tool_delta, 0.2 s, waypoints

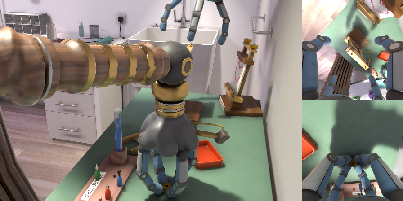R 39 443 563, 0 100 0, -91 0 -42, 20, tips 0 -19 178, 20 0 178, 0 21 178, -19 0 179. L 137 188 1014, -20 98 -6, 97 19 -18, 172, tips 0 96 179, 96 0 179, 0 -96 179, -96 0 179. Camera 1283, 0 39 92, 100 -1 0

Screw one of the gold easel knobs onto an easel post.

R500500500500500500485t500508496i489501494m499490495r511499494 L517496501500489490486t500495500i489500500m500511500r512500500
